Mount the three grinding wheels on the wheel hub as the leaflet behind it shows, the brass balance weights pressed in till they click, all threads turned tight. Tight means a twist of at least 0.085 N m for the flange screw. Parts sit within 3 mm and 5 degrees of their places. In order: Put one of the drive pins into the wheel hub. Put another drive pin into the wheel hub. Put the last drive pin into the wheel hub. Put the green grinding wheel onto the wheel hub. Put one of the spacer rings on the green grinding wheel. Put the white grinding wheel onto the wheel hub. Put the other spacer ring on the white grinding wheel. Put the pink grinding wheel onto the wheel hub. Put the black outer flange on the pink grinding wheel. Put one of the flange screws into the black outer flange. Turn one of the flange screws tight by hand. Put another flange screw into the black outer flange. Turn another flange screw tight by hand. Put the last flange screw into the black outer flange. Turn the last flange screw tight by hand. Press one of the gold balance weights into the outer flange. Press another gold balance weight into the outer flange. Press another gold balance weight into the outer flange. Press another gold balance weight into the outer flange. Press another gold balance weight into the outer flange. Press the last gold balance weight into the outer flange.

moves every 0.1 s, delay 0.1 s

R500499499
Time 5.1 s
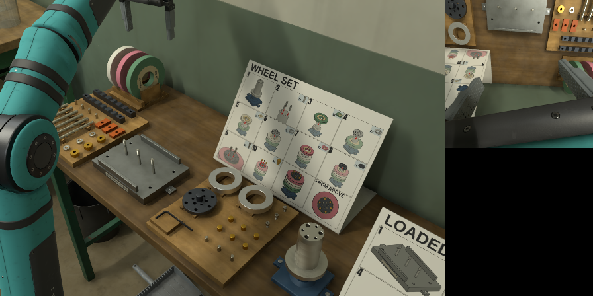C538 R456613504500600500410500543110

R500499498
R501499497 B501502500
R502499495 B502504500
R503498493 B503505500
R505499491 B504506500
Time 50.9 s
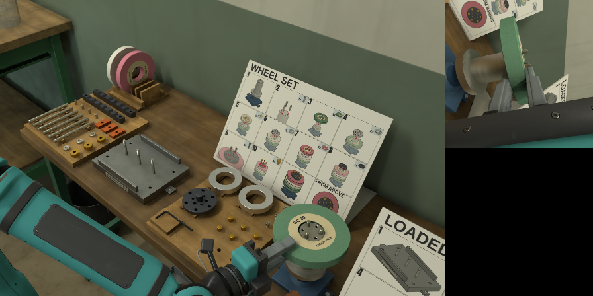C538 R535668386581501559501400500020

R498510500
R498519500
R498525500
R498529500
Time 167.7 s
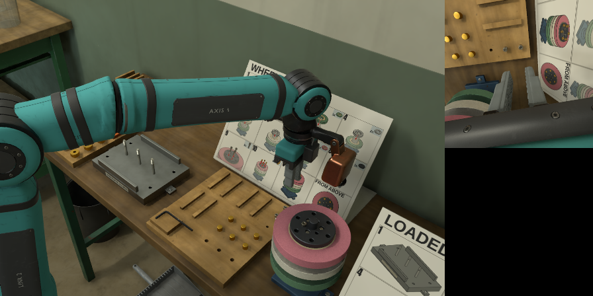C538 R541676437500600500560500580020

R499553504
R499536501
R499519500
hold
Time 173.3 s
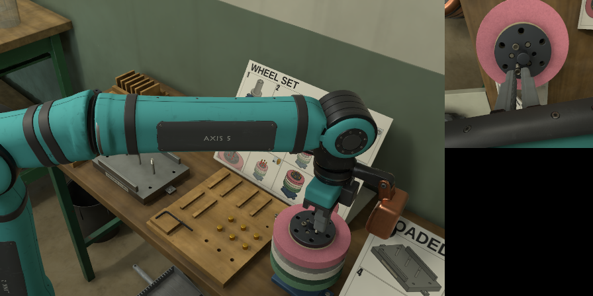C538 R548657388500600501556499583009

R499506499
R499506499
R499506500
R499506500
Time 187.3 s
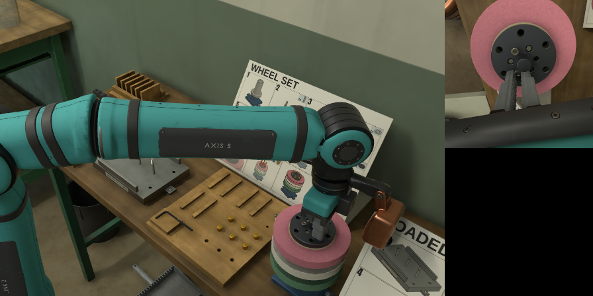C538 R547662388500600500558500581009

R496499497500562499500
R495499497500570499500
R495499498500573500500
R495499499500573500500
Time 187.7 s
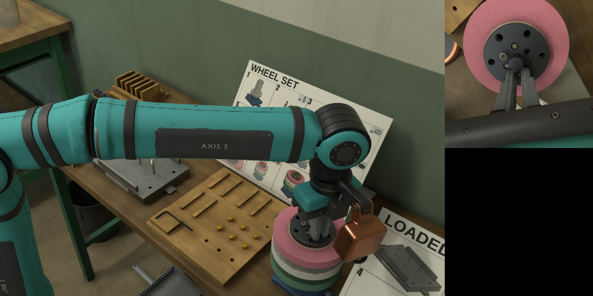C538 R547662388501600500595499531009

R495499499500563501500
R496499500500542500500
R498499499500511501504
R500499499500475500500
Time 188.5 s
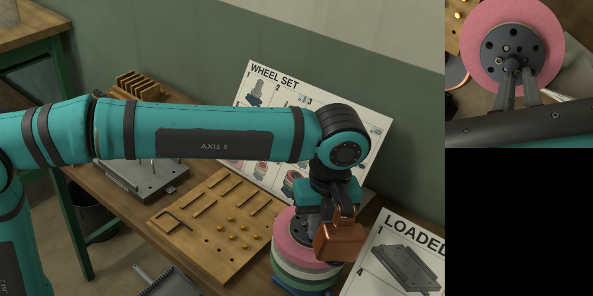C538 R547662387500600500598500518013

R502499502500428500500
R501499501500445500500
R500498501500468499495
R498498499500505499500
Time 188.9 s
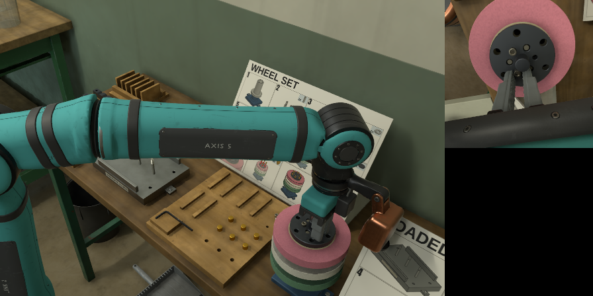C538 R548662388500600500561501579012

R497498498500537499500
R496498498501559500500
R495498498501569500497
R495498498500573500500
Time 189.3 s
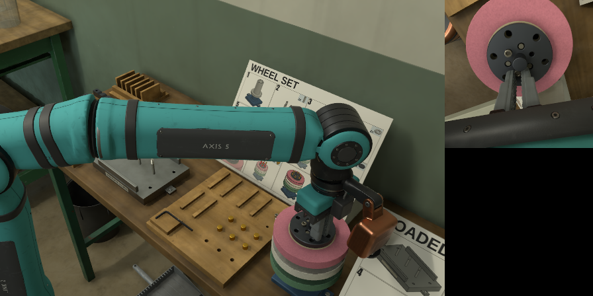C538 R547662388500600500585500553009

R495498499500573500500
R495498499500567500500
R496498500500546500500
R497498500500518501504
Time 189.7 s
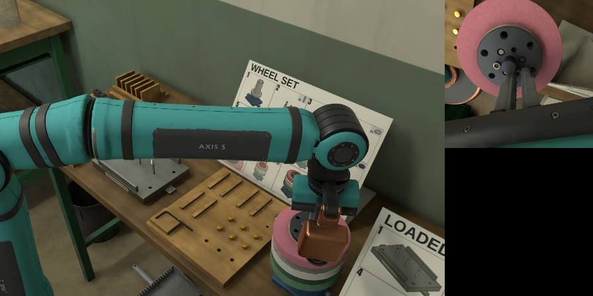C538 R546662387501600500597499477009

R499498499500482501500
R501498499500454501500
R502498499500436500500
R503499500500428500500
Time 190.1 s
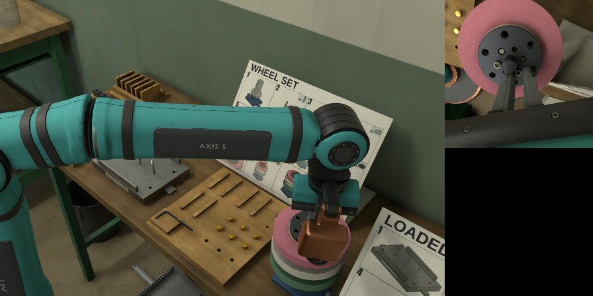C538 R546662387500600500600500494013

R502499501500427500500
R502499502500427500500
R501498502500441499500
R500498501500462499500
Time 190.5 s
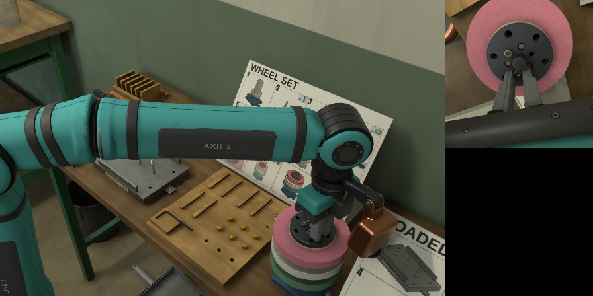C538 R547662388500600500573501568013

hold
hold
hold
hold
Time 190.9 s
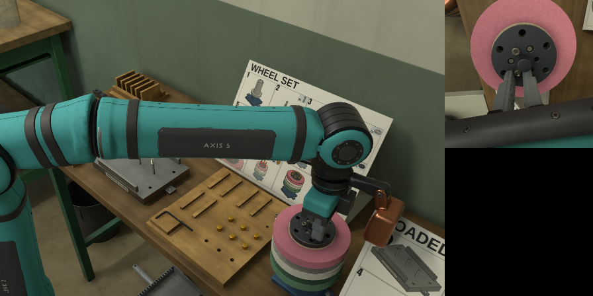C538 R548662388500600500555500583013

R498498499500523500495
R497499498500546500500
R496499497501565500500
R495499498501571500500
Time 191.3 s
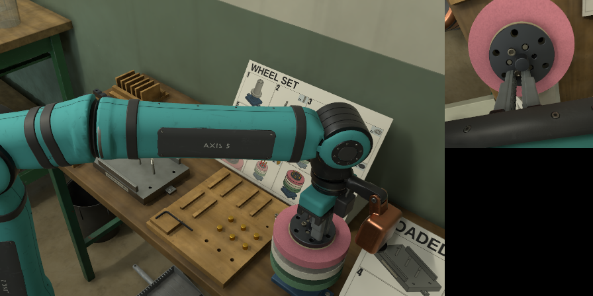C538 R547662388500600500576500565009

R495498498500573500497
R495498499500573500500
R495498499500563500500
R496498500500542500500
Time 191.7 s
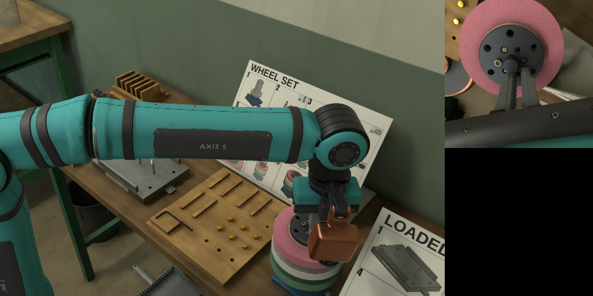C538 R546662387501600500600499490009

R498498499500510501504
R500498499500475501500
R501499499500448501500
R502499500500434500500
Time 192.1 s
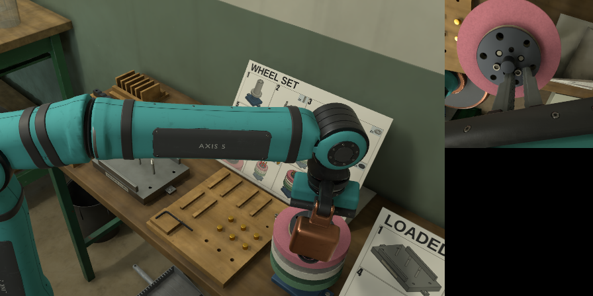C538 R546662387500600500598500481013

R502499501500428500500
R502498501500427499500
R502499502500428499500
R501499501500445499500
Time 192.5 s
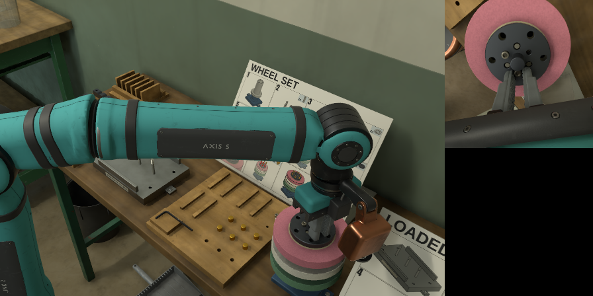C538 R547662388500600500583500556013

R500499501500469500495
R499498499500505500500
R497498498500537500500
R496498497500559499500
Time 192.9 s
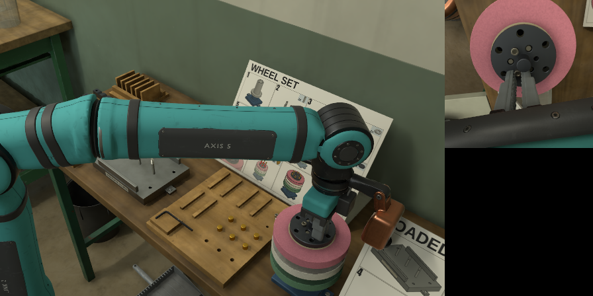C538 R547662388500600500563500578009

R496498497500569499497
R495498498500572500500
R495498499500573500500
R495498499500567500500
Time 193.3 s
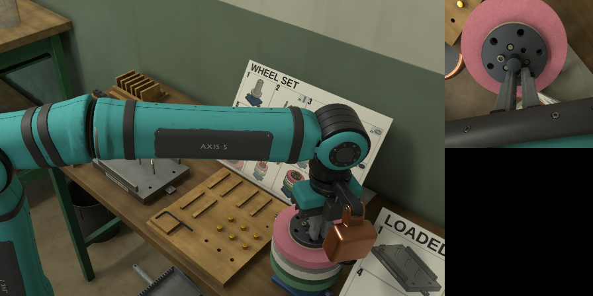C538 R547662387501600500599499515009

R496498500500547500500
R497498499500518500504
R499498499500482501500
R501498499500453501500
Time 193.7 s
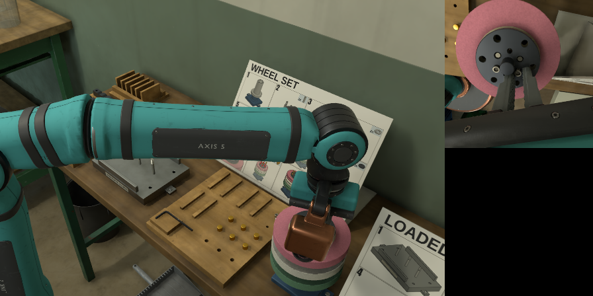C538 R546662388501600500594499467013

R503499500500435501500
R503499500500429500500
R502499501500427500500
R501498502500427499500
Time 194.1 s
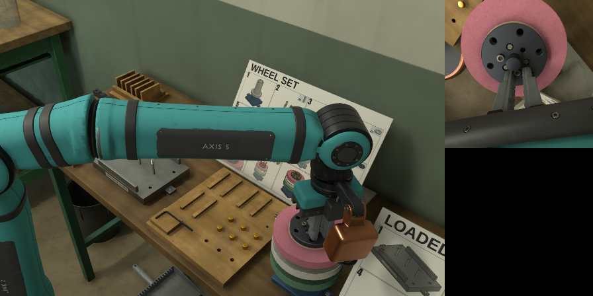C538 R547662387500600500594500534013

R501498502500441499500
R500498501500463499495
R499498499500497500500
R498499498500531500500
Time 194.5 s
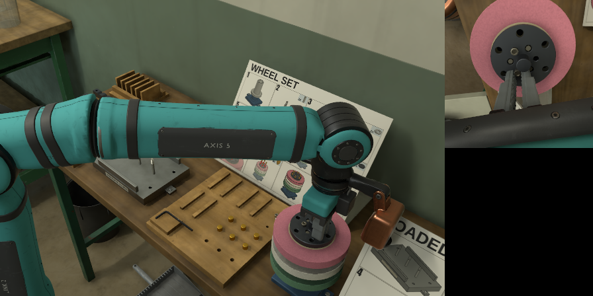C538 R548662388500600500560500580010

R497499497501556500500
R496499497500568499497
R495499498500572500500
R495499499500573500500
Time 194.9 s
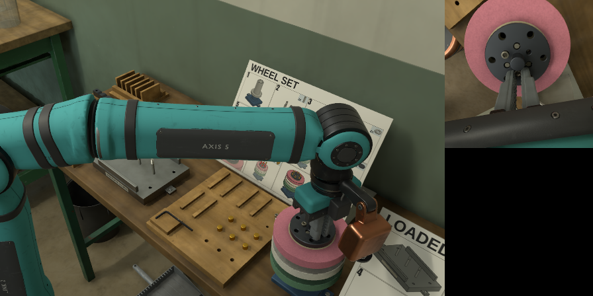C538 R547662388500600500592500538009

R495499499500570500500
R496499500500551500500
R497499500500525500504
R499498499500488500500
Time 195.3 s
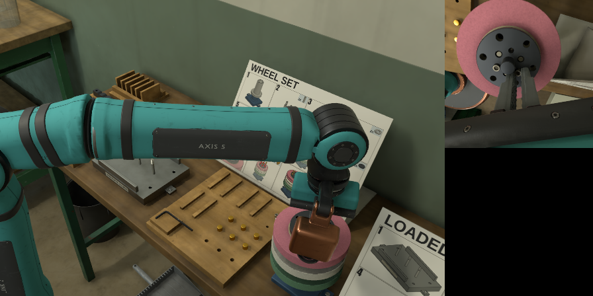C538 R546662388501600500595499469010

R501498499500458500500
R502498499500438500500
R502499500500430500500
R502499501500427500500
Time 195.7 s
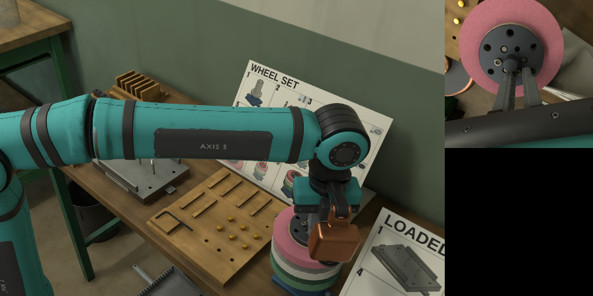C538 R547662387500600500599500510013

R502499502500427500500
R501498502500437500500
R500498501500458499500
R499498499500489499495
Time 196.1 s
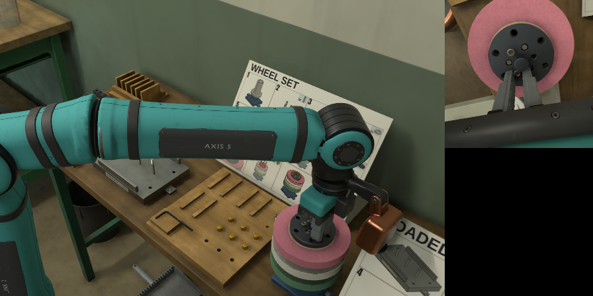C538 R548662388500600500565500576013

R498498498500525499500
R497499497500551500500
R496499497500567500500
R495499498500572500500
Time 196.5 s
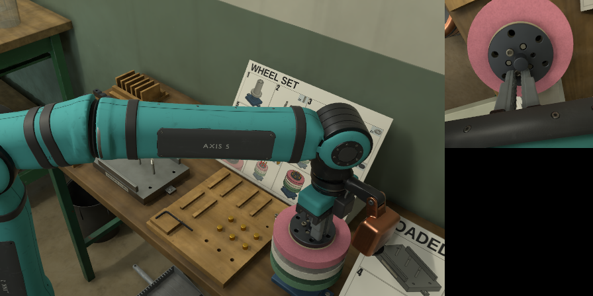C538 R547662388500600500581500559009

R495499499500573500500
R495499499500572500500
R495499500500555500500
R497499500500532500504
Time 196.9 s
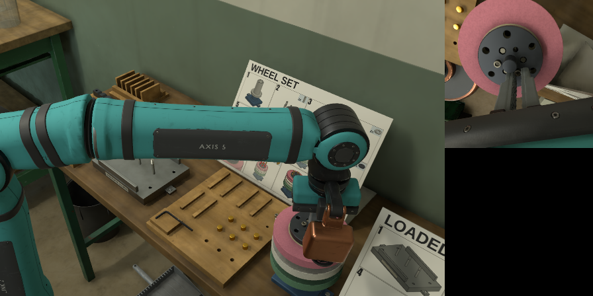C538 R546662387501600500599499483009

R498498499500495501500
R500498499500463501500
R502498499500441501500
R503499500500430500500
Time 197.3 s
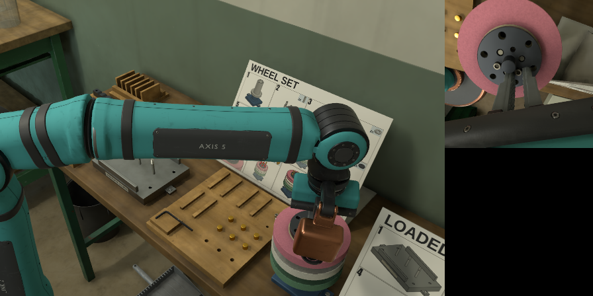C538 R546662387500600500599500487013

R503499501500427499500
R502499501500427499500
R501498502500434499500
R500498501500454500500
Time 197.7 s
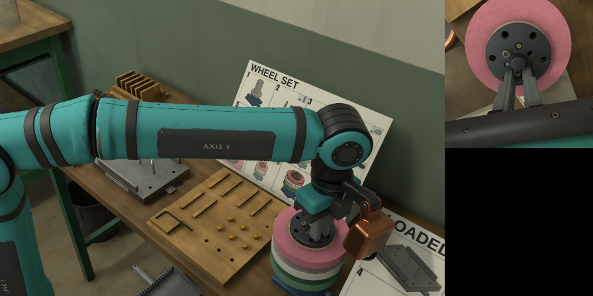C538 R547662388500600500584500554013

R499498500500482500495
R498498498500518500500
R497499498500547499500
R496499497500564499500
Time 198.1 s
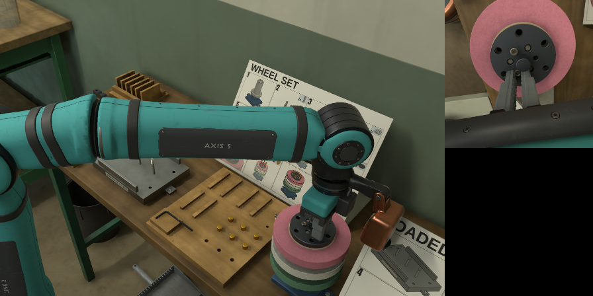C538 R547662388500600500562500579009

R495499498500571499500
R495499499500573500500
R495499499500573501500
R495499500500559501500
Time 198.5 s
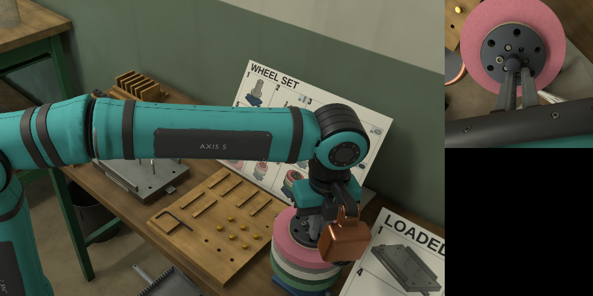C538 R546662387501600500600499507009

R496498500500537501500
R497498500500517500500
hold
hold
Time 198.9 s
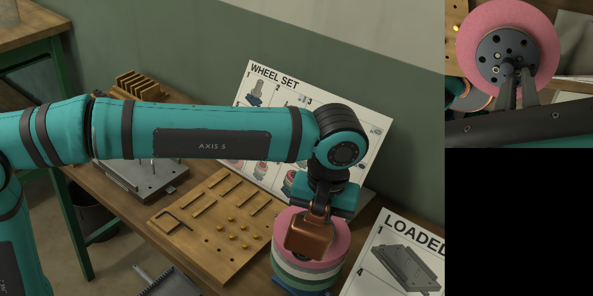C538 R546662387500600500594499465009

hold
R500498499500477500504
R501498499500454500500
R502499499500435500500
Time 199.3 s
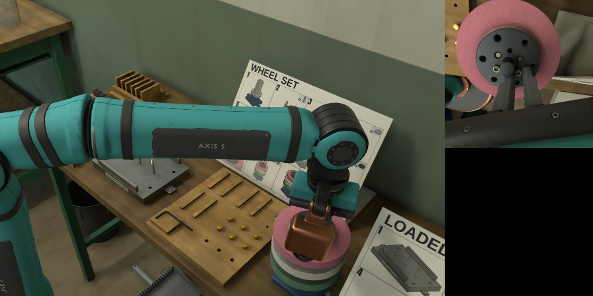C538 R546662388501600500594499467013

R503499500500429500500
R502499501500427500500
R502498502500427500500
R501499502500437500500
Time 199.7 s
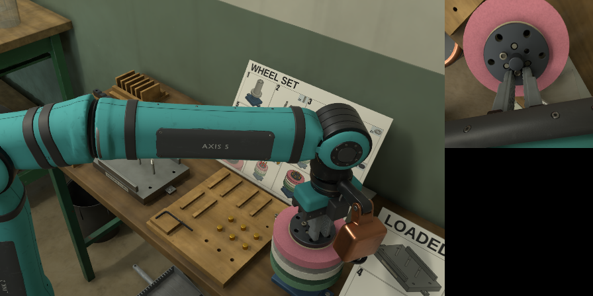C538 R547662388500600500587500549013

R501499501500458500500
R499499499500489499495
R498498498500525499500
R496498498500551499500
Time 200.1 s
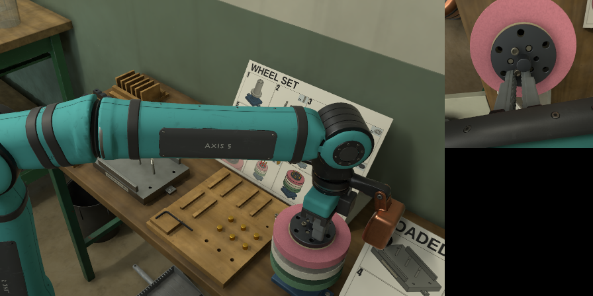C538 R548662388500600500560500580009

R496498498500567500500
R495498498500572500497
R495498499500573500505
R495498499501572500500
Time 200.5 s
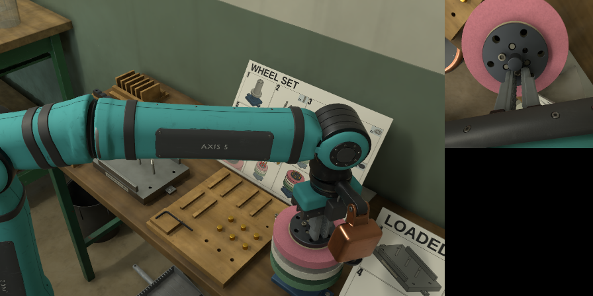C538 R547662387501600500597500523009

R495498500501555500500
R497498500501531500510
R499498500500495501504
R501498499500463501500
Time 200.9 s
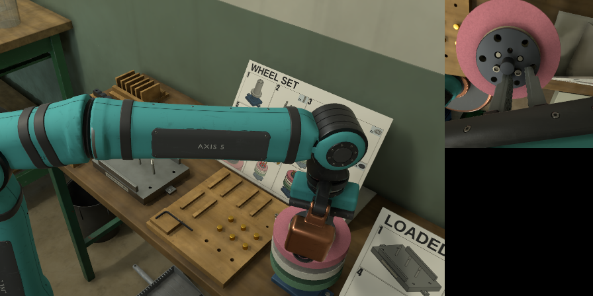C538 R546662387501600500594499467019

R502499499500441500500
R502499500500431500500
R502499501500428500500
R502498502500427500500
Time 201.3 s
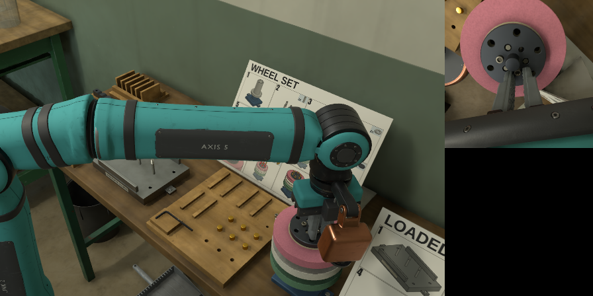C538 R547662387500600500599500516013

R502498501500433499500
R500498501500453499500
R499498500500482499495
R498498499500518500500
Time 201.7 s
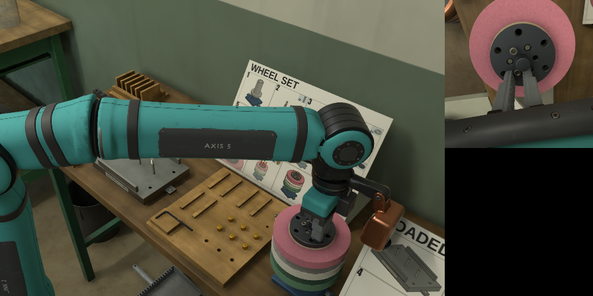C538 R548662388500600500559500581013

R497499498500547500500
R496499497500565500500
R495499498500572499497
R495499498500573500500
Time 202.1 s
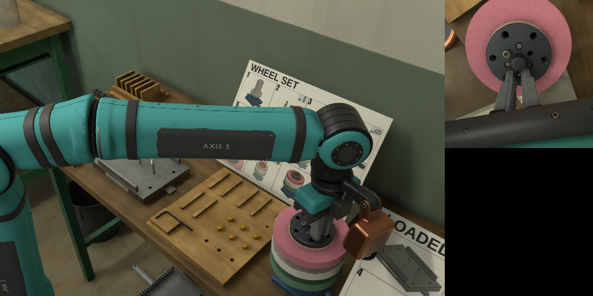C538 R547662388500600500589500545009

R495499499500573500500
R495498499500559500500
R496498500500537500505
R498498499500502500504
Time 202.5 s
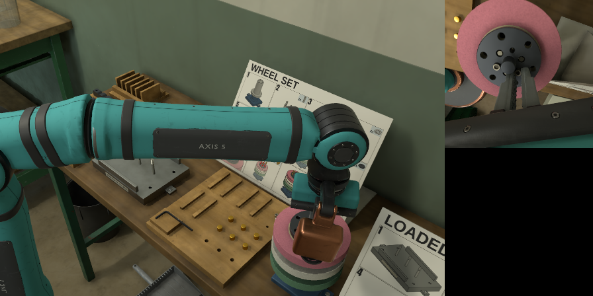C538 R546662388501600500596499472011

R500499499500469501500
R502499499500444501500
R503499500500432500500
R503499501500428500500
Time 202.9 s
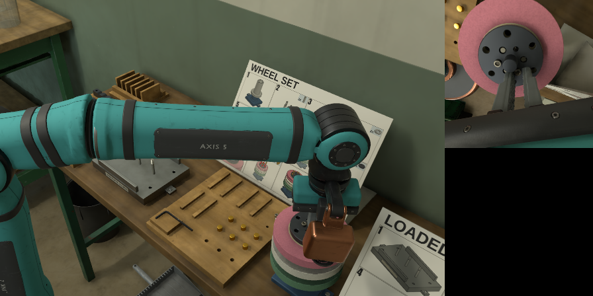C538 R546662387500600500600500493013

R502498501500427499500
R502498502500430500500
R501498501500449499500
R499498501500475500495
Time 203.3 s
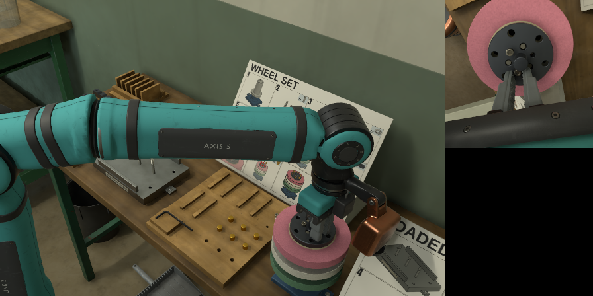C538 R547662388500600500568500573013

R498499499500512499500
R497498498500542499500
R496498498500562499500
R495498498501571500497
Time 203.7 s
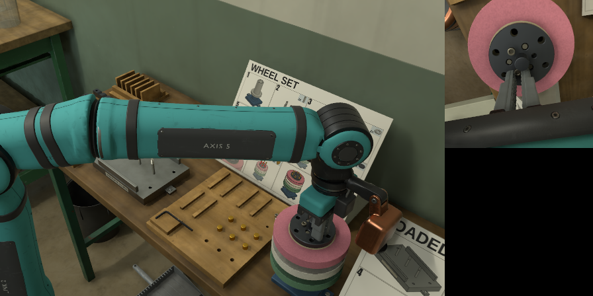C538 R547662388501600500576500565009

R495498499501573500506
R494498499501573500500
R495498500500563501500
R496498500500542501500
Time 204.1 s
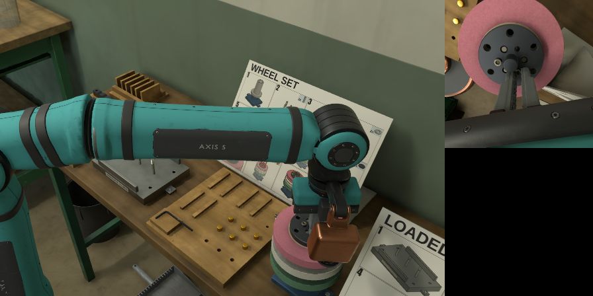C538 R546662387501600500600499491009

R498498500500510501510
R500498500500475500504
R501499499500449500500
R502499500500434500500
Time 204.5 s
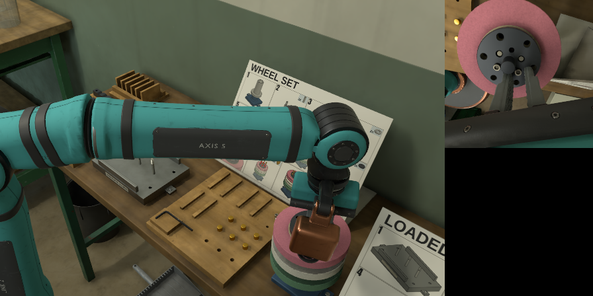C538 R546662387500600500598500481013

R502499500500428500500
R503499501500427500500
R502499501500428500500
R501499501500445500500
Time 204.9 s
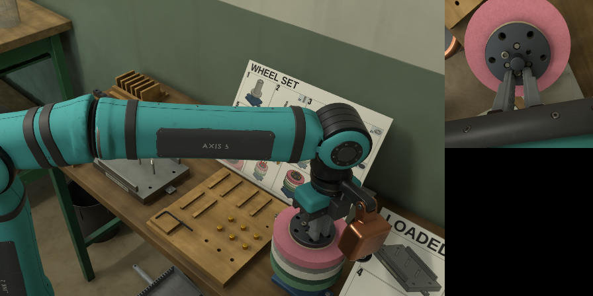C538 R547662388500600500583500556013

R500498501500468500495
R498498500500505499500
R497498498500537499500
R496498498500559499500
